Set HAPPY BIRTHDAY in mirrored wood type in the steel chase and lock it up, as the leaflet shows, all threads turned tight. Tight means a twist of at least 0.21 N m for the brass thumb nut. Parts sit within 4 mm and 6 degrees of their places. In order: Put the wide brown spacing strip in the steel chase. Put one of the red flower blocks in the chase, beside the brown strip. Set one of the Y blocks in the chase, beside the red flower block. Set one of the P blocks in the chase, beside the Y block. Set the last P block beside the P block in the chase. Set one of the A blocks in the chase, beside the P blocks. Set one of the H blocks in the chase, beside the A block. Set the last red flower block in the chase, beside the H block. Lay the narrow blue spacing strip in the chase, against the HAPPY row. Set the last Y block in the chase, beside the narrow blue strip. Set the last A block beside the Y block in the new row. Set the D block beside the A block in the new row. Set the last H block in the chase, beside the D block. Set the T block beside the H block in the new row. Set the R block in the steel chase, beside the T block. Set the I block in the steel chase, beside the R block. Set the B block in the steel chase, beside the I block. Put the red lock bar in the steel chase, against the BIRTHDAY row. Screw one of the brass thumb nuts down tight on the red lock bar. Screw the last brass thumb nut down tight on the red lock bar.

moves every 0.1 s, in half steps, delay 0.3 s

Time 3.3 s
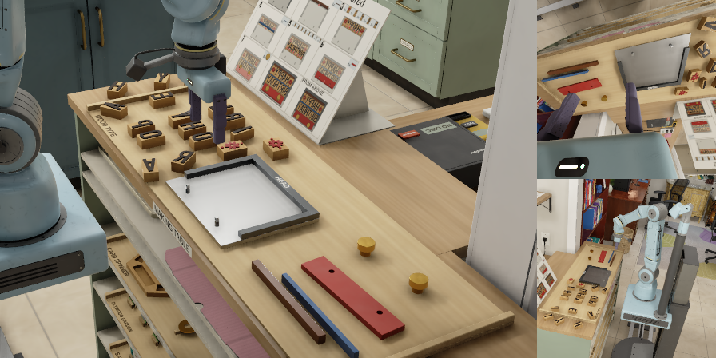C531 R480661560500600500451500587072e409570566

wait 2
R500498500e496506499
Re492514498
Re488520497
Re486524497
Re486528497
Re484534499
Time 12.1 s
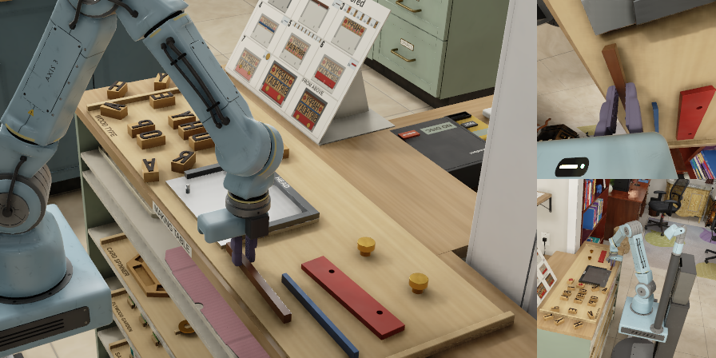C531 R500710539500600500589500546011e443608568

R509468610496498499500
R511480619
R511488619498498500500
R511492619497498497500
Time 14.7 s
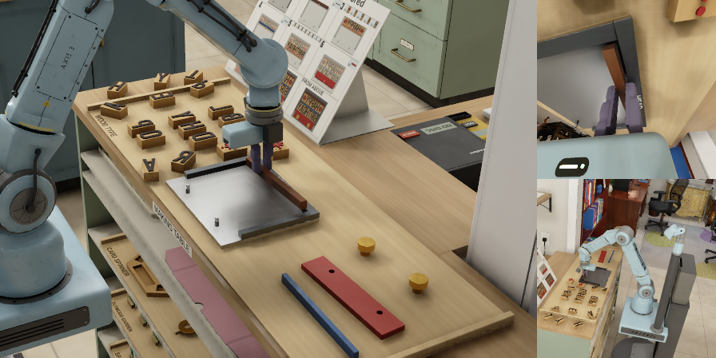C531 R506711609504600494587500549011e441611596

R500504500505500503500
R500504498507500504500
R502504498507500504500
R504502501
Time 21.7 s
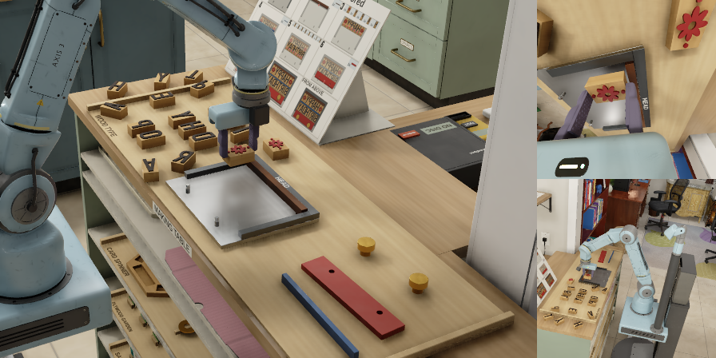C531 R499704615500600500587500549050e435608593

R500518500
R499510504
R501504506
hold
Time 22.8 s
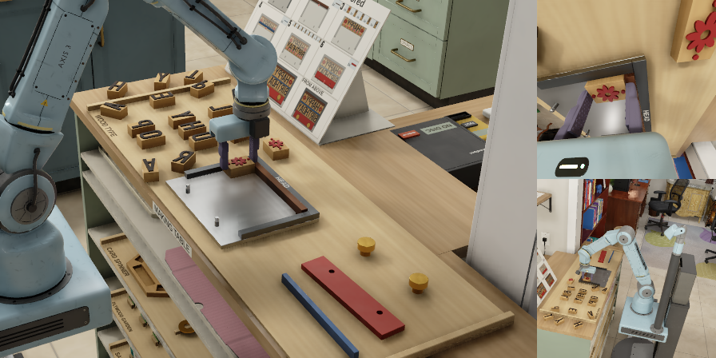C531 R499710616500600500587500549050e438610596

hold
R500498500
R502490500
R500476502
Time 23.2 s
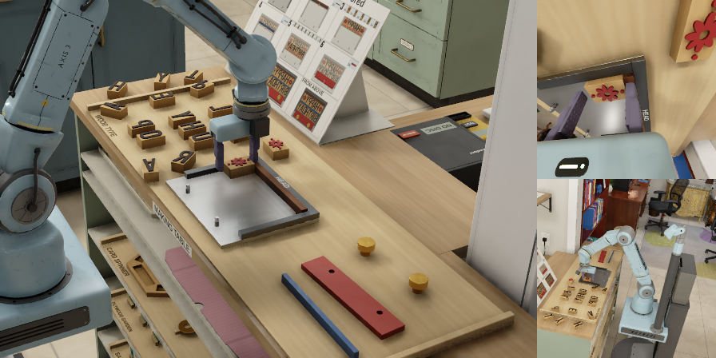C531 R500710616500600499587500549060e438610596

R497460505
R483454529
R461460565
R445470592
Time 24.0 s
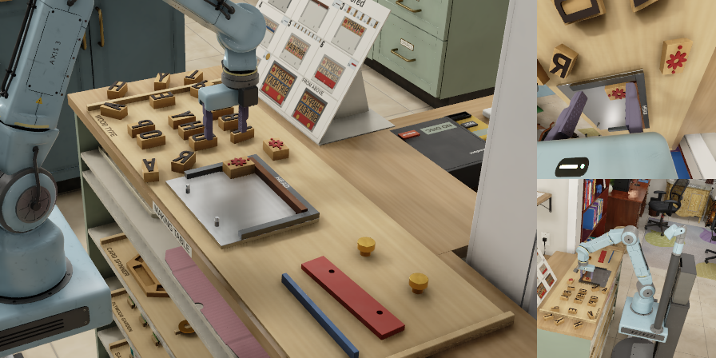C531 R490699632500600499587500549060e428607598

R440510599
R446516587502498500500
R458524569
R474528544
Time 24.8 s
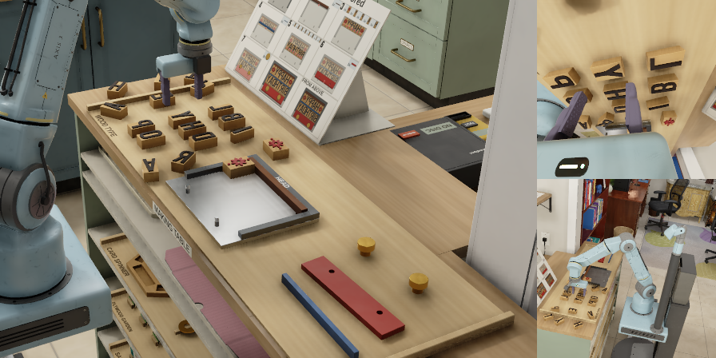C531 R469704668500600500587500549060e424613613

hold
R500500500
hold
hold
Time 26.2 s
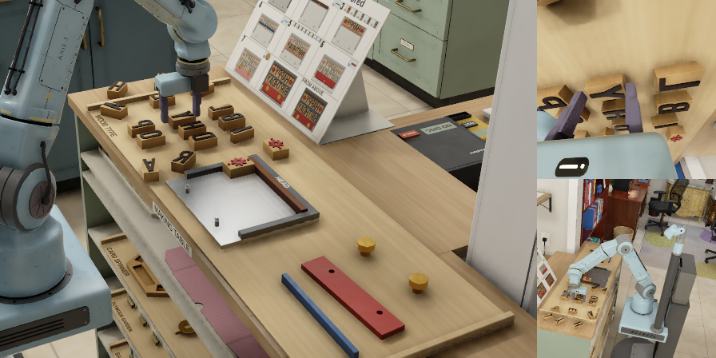C531 R468713667500600500587500549060e425615616

R500500500500500500460
R500500500500500500460
R500500500500500500460
R500500500500500500490
R500500500500500500490
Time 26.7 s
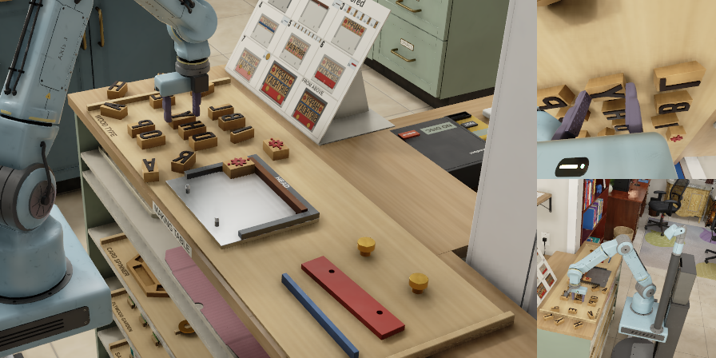C531 R468713667500600500587500549051e425615616

R500488500500500500490
R500466500
R510446484
R529440451
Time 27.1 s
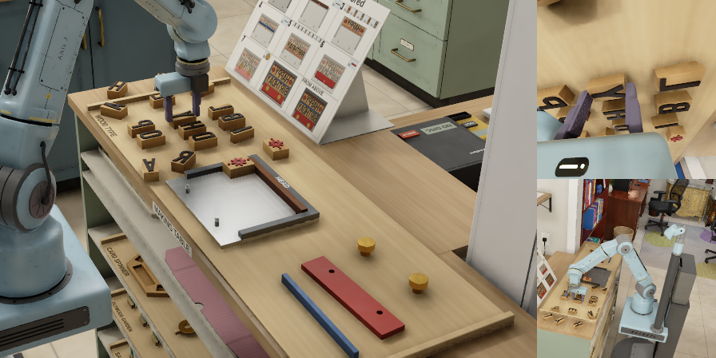C531 R468712667500600500587500549050e425614616

R548448422
R555464406
R559476400
R561484399
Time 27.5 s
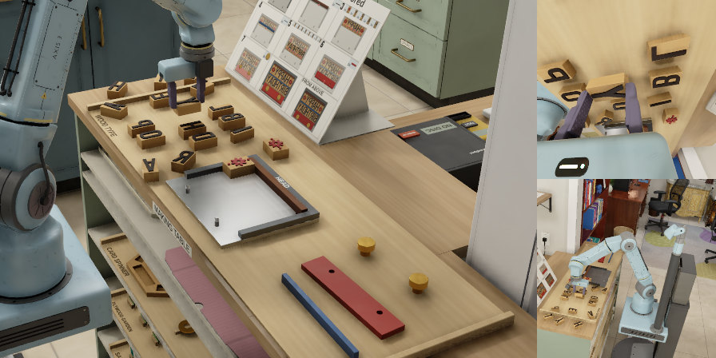C531 R474700658500600500587500549050e424610607

R561490397
R562494395
R559500398
R557506406
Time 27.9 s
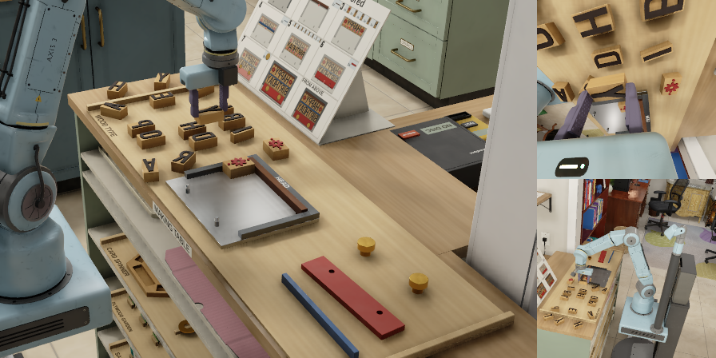C531 R487696635500600500587500549050e427606596

R548514418
R539522433
R526526456
R510526482
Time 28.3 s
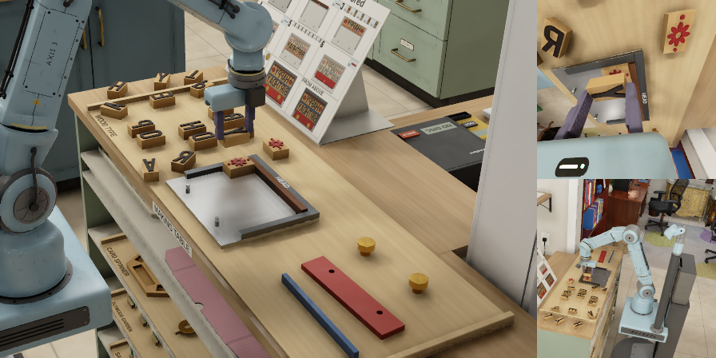C531 R499697614500600500587500549050e432607591

R500520498
hold
R500502502
R500500500
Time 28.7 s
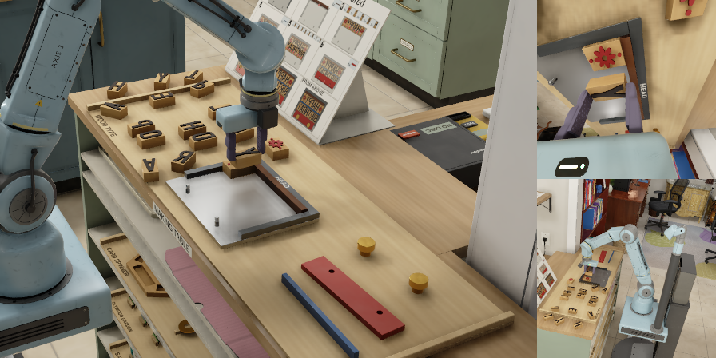C531 R503703609500600500587500549050e436608591

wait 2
R502508500
R502518500
R502524500
R500526500
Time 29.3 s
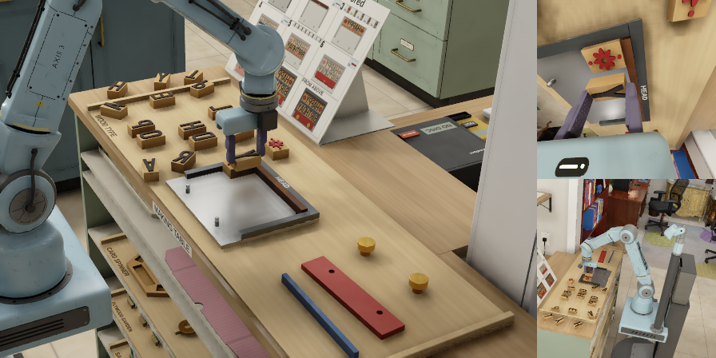C531 R503703609500600500587500549050e437608592

R498524500
R500516500
R501508504
R500506508
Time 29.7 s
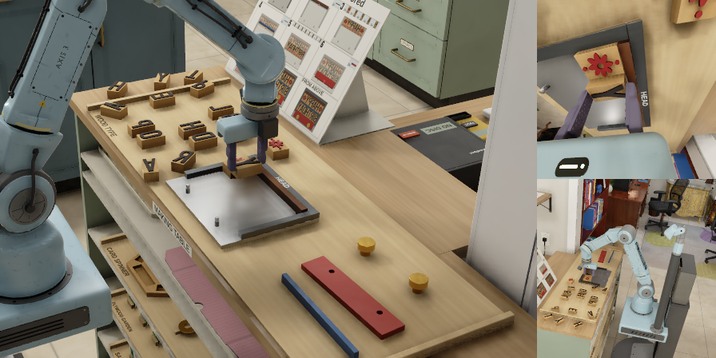C531 R503708609500600500587500549050e439610593

hold
R500502502500500500500
hold
hold
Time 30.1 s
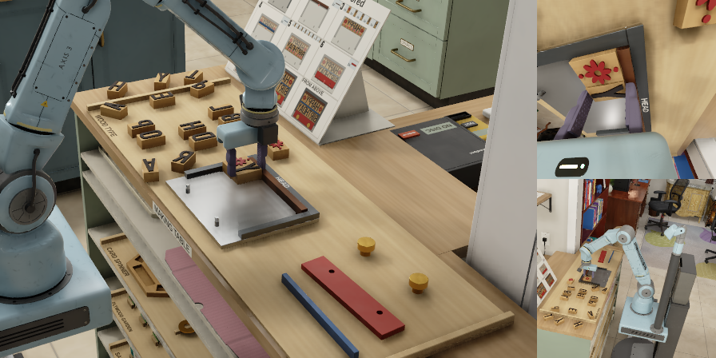C531 R503710609500600499587500549050e440610594

R500502502500500500510
hold
hold
hold
R500496500
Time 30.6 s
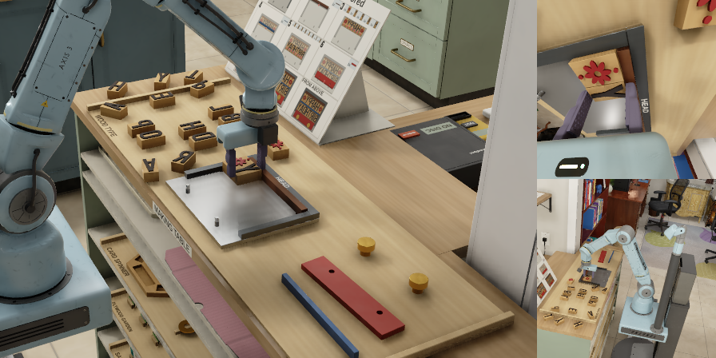C531 R503710610500600499587500549059e440610594

R502490500
R502476502
R497460503
R475456521
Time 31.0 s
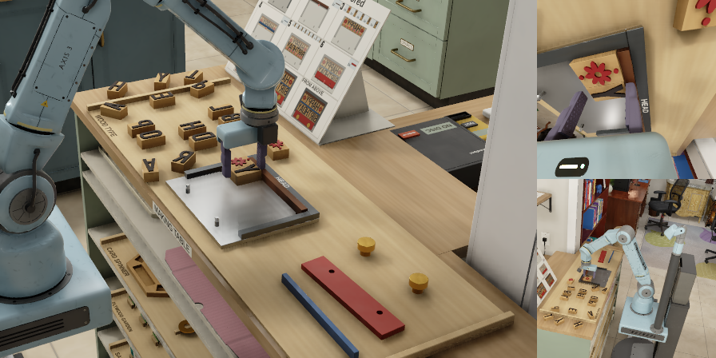C531 R503709610500600499587500549060e439610594

R445460547
R422470569
R412480577
R409488579
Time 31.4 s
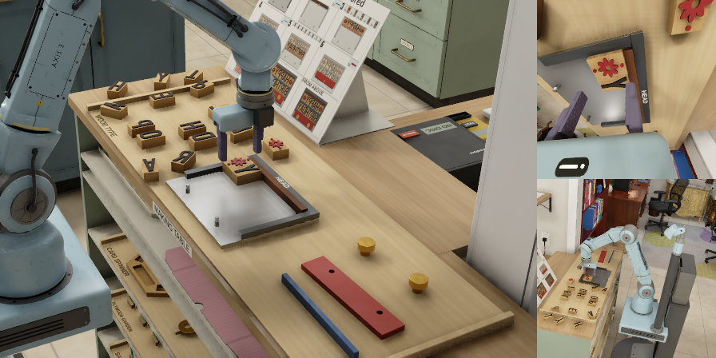C531 R497701615500600499587500549060e432607592

R409494579
R407498580
R409502579
R410506577
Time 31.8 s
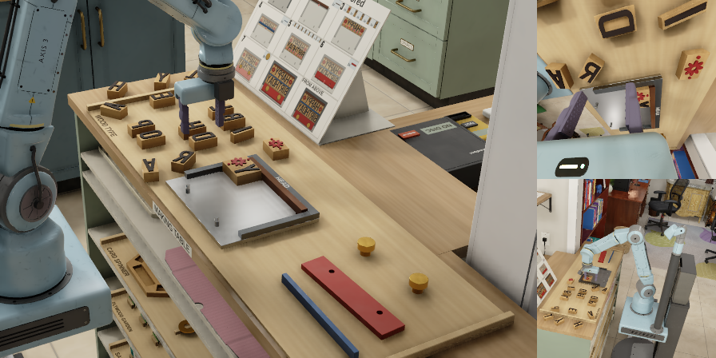C531 R477697632500600499587500549060e421604592

R414512574
R427518564
R442524551
R462528533
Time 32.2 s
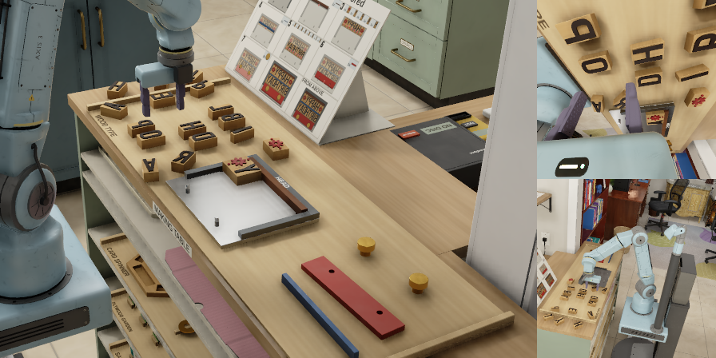C531 R458699649500600499587500549060e415604595

R482528515502500500500
R498520502
hold
R500502500
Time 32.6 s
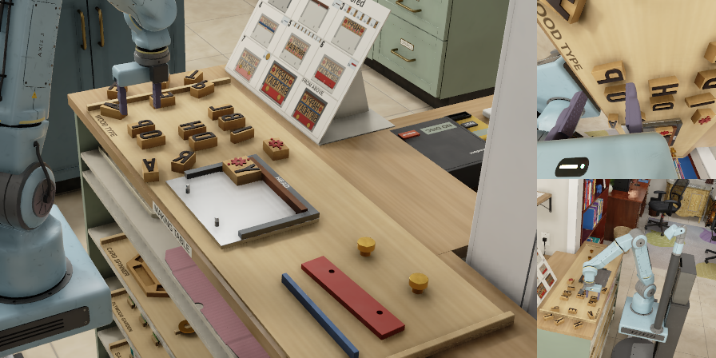C531 R449705657500600500587500549060e414605601

R500500500
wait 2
R500514500
R500528500
R500530500
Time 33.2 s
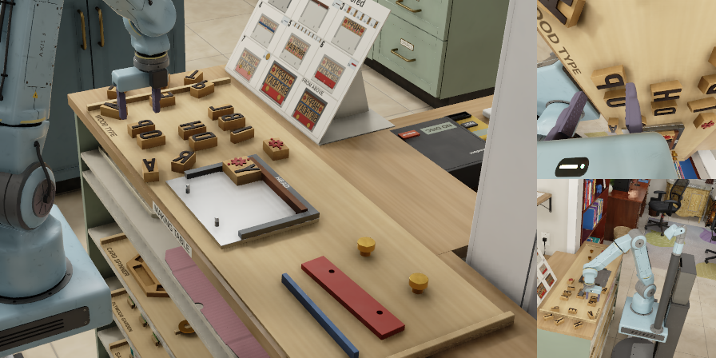C531 R449706657500600500587500549060e414606601

R498524500
R498514500
R498508500
hold
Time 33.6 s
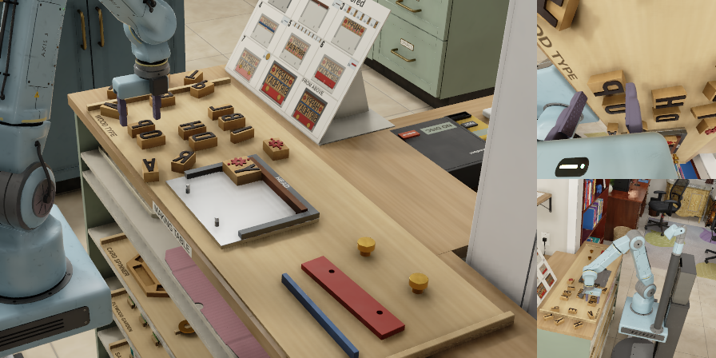C531 R449711657500600500587500549060e416607605

hold
hold
R500500498498500500460
R500500498498500500460
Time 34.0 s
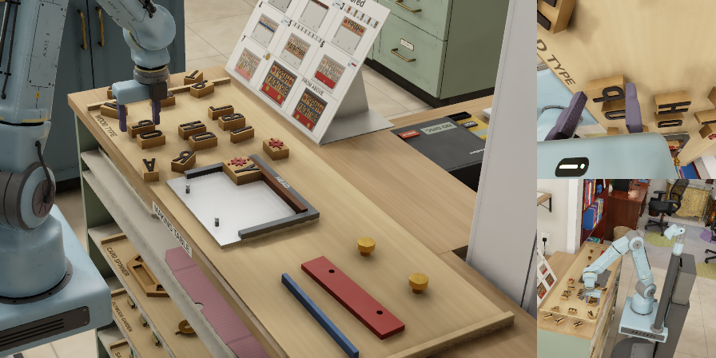C531 R448713657500600500587500549060e416607605

R500500500500500500460
R500500500500500500460
R500500500500500500490
R500500500500500500490
R500484500500500500490
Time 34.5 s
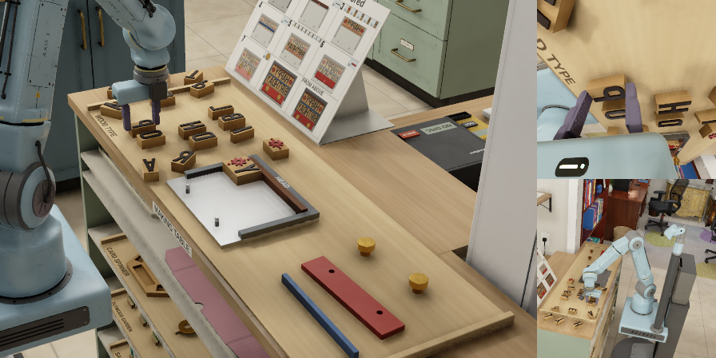C531 R448713657500600499587500549050e416607605

R502458500
R520442482
R554442450
R580450425
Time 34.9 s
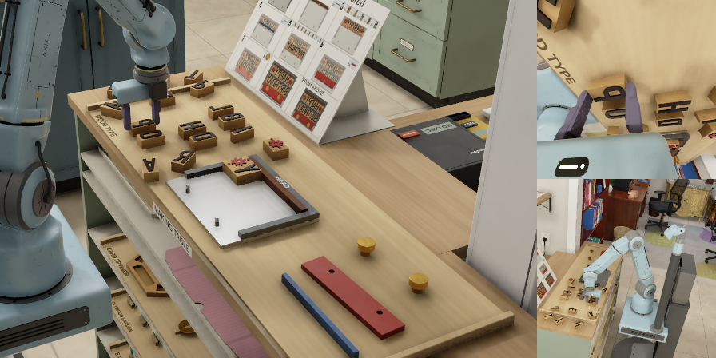C531 R448710656500600499587500549050e415606603

R590464415
R595478412500500500500
R595486412
R597490413
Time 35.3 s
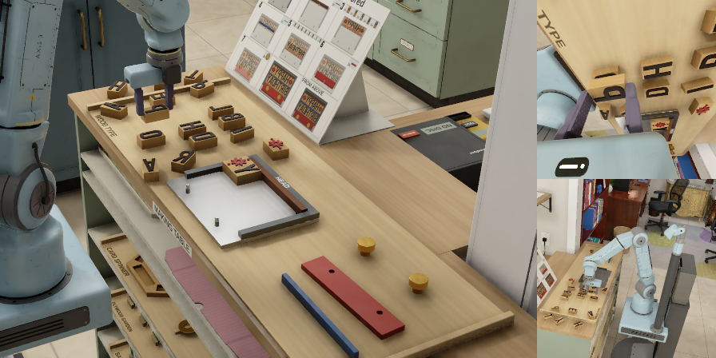C531 R461698644500600500587500549050e416603592

R595496412
R595502410
R593506412
R585514420
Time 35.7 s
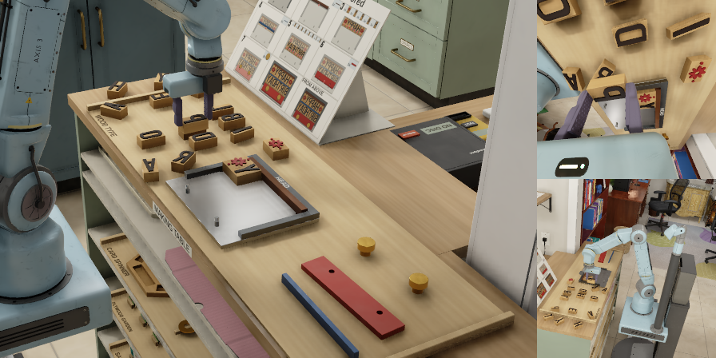C531 R483695625500600500587500549050e423604589

R569522437
R546526459
R520528482
R503522497
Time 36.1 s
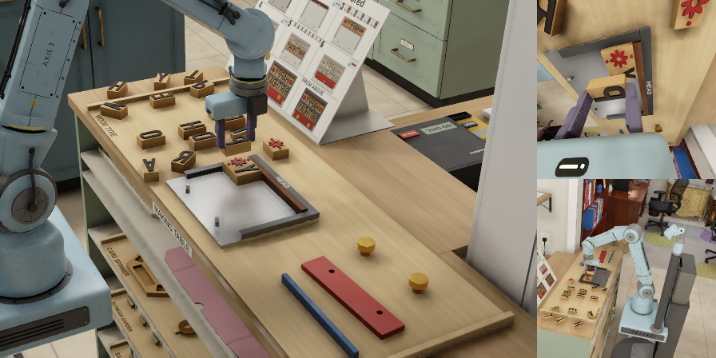C531 R500697608500600500587500549050e432606589

R500510502
hold
hold
hold
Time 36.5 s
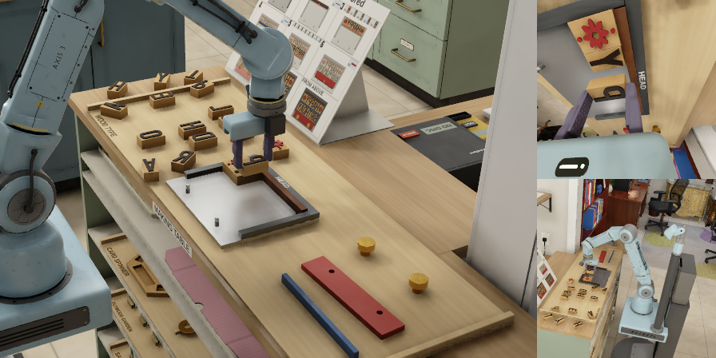C531 R506703603500600500587500549050e438609590

R500510500502500500500
R500520500
R500526500
R500526500
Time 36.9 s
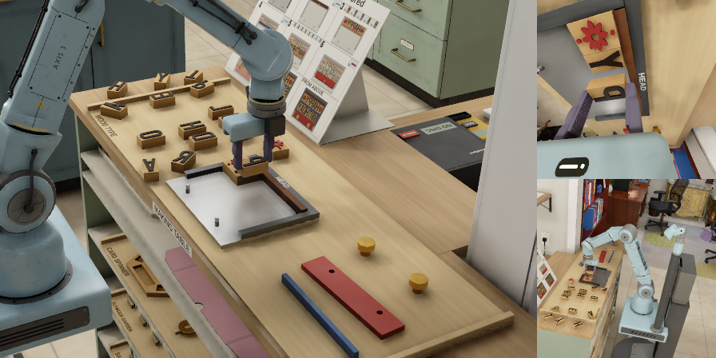C531 R506703603500600500587500549050e438609590

R500522500
R500516500
R500508502
R501504504
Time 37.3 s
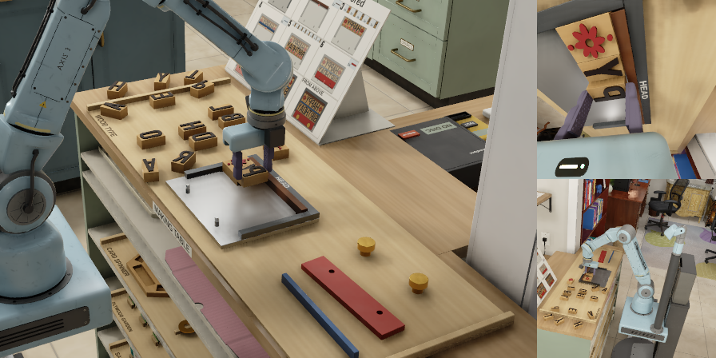C531 R506709603500600500587500549050e441610592

R501502504
hold
hold
R500502502500500500510
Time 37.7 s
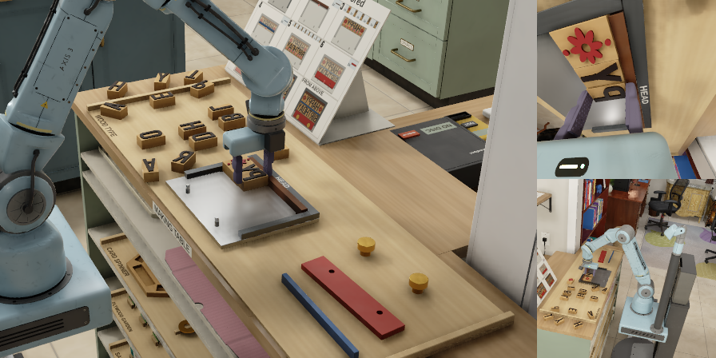C531 R506710603500600500587500549050e442611592

hold
hold
hold
R500498500
R500492500
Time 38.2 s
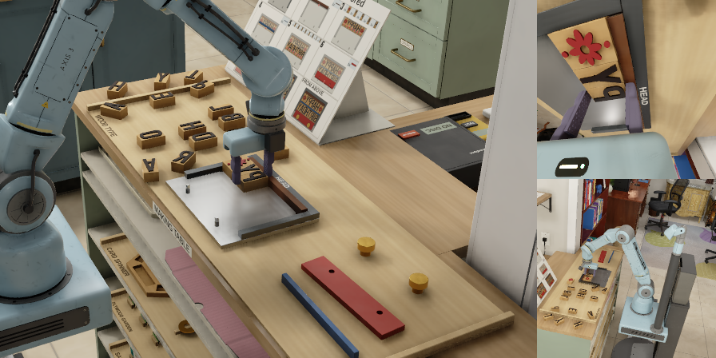C531 R506710604500600500587500549060e442611592

R502484500
R501468506
R494454519500498500500
R481454559500494500500
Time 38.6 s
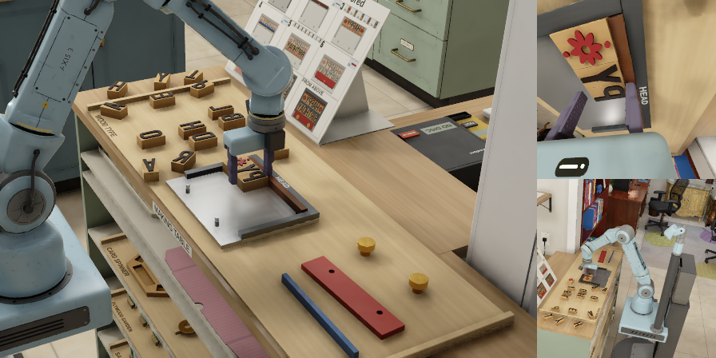C531 R506709604500600500587500549060e441610592

R471464598500492500500
R466476618500490500500
R463482621500488500500
R463488625500486500500
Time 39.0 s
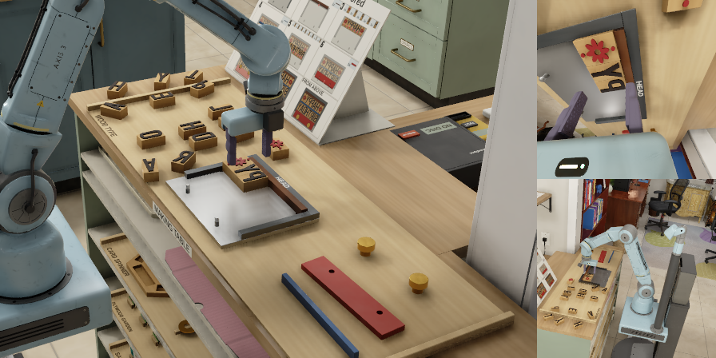C531 R504700613500600500586500552060e435608594

R462492627500486500500
R463496625500488500500
R463498625500488500500
R463500625500486500500
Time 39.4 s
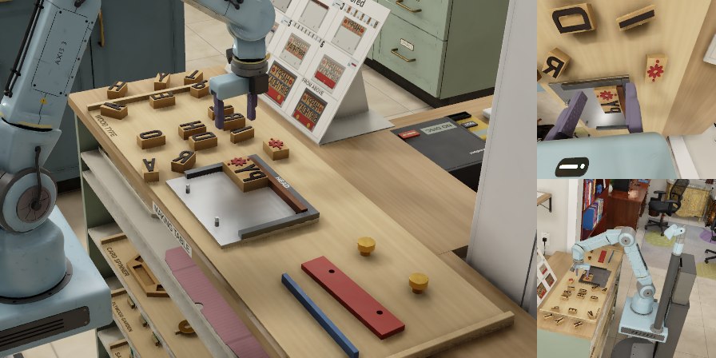C531 R497697637500600500581500558060e433610600

R463504625502486500500
R463506625502488500500
R463508625500488500500
R463514621500488500500
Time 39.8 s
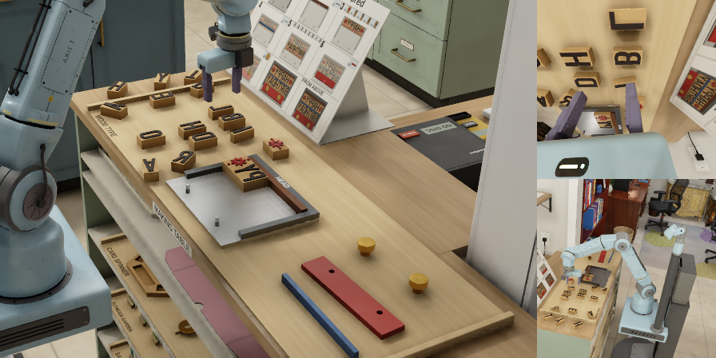C531 R487696668500600500574500567060e432617617

R465520615500488500500
R471524596502490500500
R478528573502492500500
R489530541
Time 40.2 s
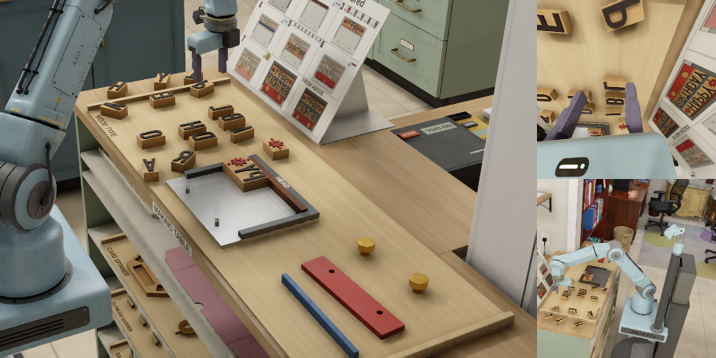C531 R480698692500600499569501573060e433626629

R497528514
R502514500
R502506500
hold
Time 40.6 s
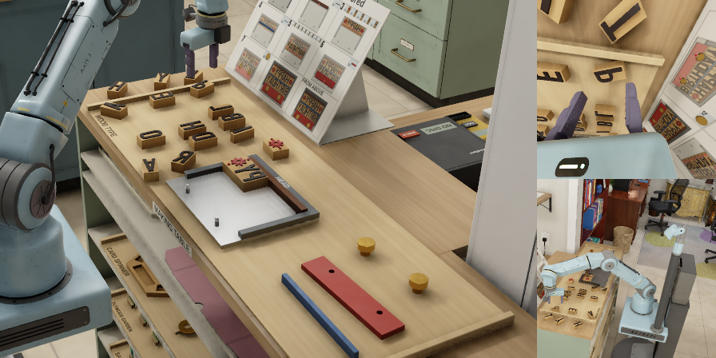C531 R474704708499600499564501577060e433637640

R500500498
hold
hold
R498514500
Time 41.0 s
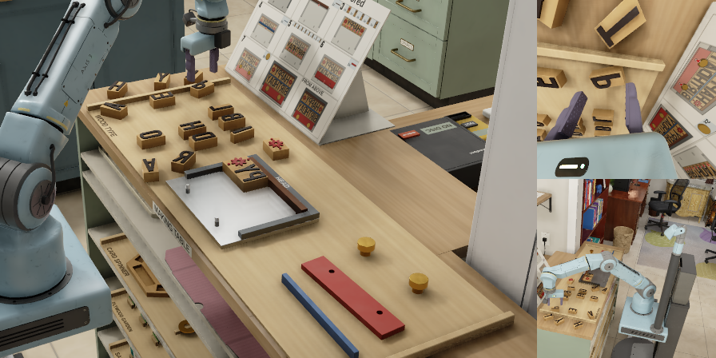C531 R475706708500600500564500577060e433638640

R497528497
R498532498
R498524498
R498514500
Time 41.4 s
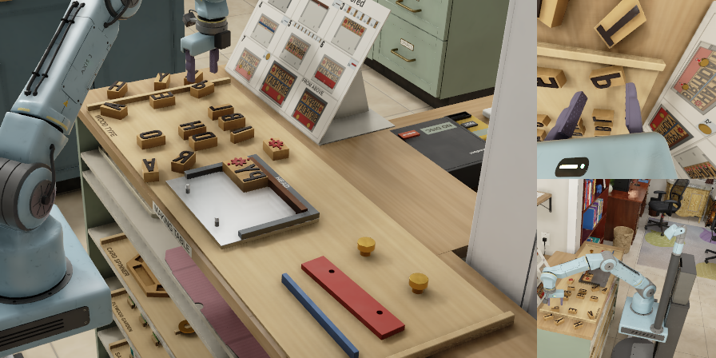C531 R475707708500600500564500576060e433638640

R498508500
hold
hold
hold
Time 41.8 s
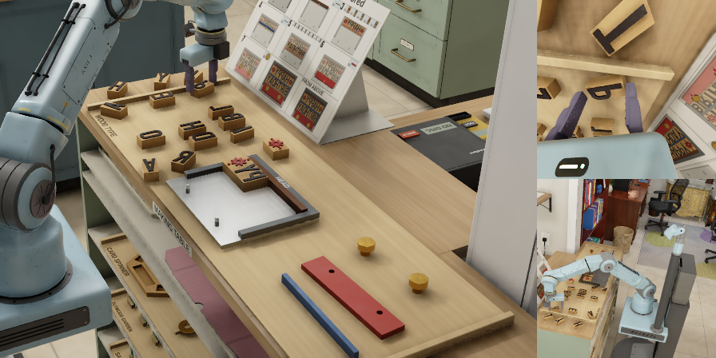C531 R474712708500600500564500577060e433638641

R500500500500502498460
R500500500500502498460
R500500500500500500460
R500500498500500500460
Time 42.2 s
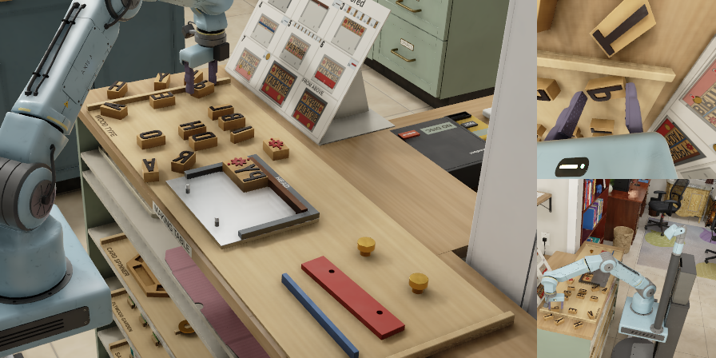C531 R474713708500600500565500576060e433638641

R500500500500500500490
R500498500500500500490
R502486500500500500490
R500460498
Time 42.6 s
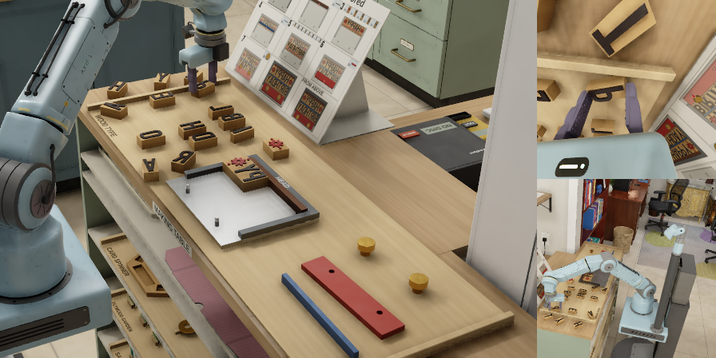C531 R474713708500600500565500576050e433638641

R506444475500484500500
R513440431500458500500
R522450396500438500500
R524464382500424502500
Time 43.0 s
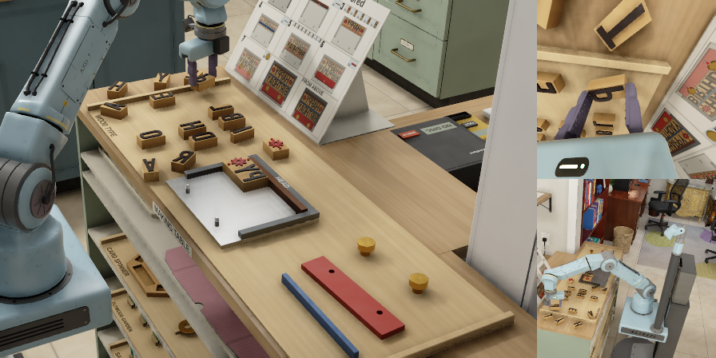C531 R474707707500600500564500577050e433637640

R524476378498416502500
R525480376498412500500
R524484382498414500500
R523490384498416500500
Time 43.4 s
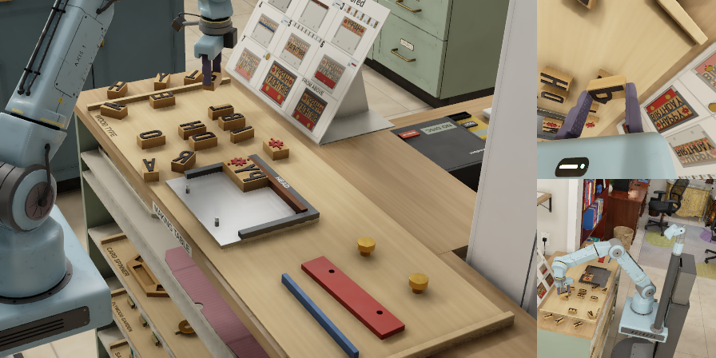C531 R479698684500600501518499598050e434622624

R523492384500418500500
R522494390500420500500
R521496394498422500500
R521498396498424500500
